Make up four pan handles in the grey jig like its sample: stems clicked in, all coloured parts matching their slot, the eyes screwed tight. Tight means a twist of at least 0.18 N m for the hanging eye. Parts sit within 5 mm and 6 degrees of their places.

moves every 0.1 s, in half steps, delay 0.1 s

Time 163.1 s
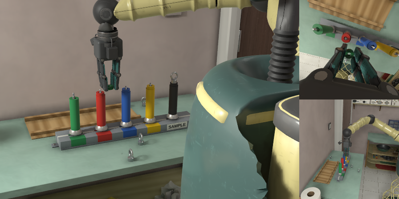C523 R463624584500600500592500539023e583551577

R399468491
R403480490
R413500491
R447528496
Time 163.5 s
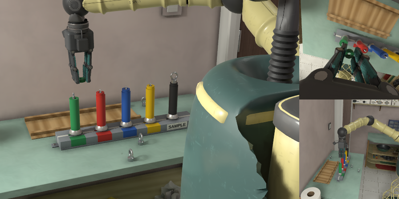C523 R440621582501600500592500539023e562553571

R485546500
R502534501
hold
hold
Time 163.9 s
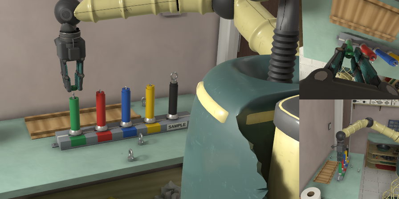C523 R440627582500600501592500539023e560556572

hold
hold
R503500503
R502506501
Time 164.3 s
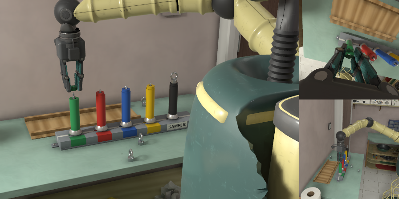C523 R440626582500600501592500539023e560556572

R502516499
R502522499
R502522501
R500520500
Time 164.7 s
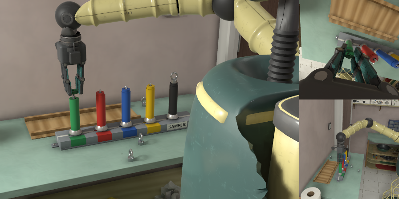C523 R441630582500600500592500539023e560557573

R500524500
R500518500
hold
hold
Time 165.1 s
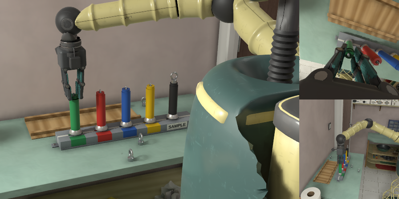C523 R440634582500600500592500539023e560559573

hold
R501500502500500500517
hold
R500500500
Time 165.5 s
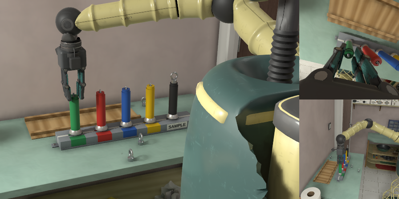C523 R441634582500600500592500539040e560559573

hold
R497494497
R498468499500496500500
R501442502502492501500
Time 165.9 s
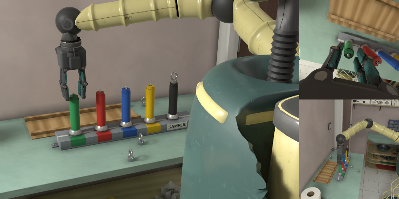C523 R440630582500600500591500541040e560558573

R514434516502482501500
R527444537500470500500
R543478564500466500500
R554510581502466501500e552526531
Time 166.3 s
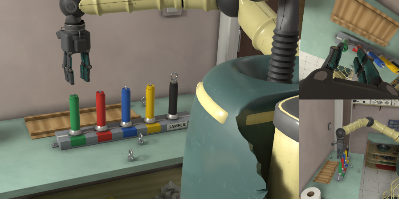C523 R448621592499600502580500560040e566555574

R560530585502466501500
R560536583502468501500
R559540580502470501500
R558542582502472499500
